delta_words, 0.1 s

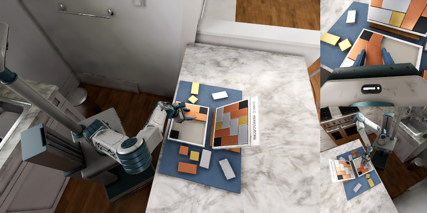R 137 900 443, 75 64 17, 22 0 -97, 48. Base. Camera 988, -4 87 49, 100 4 0

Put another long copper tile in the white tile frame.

R left 19 down 4 near 24 cw 10 close 12 B500500500
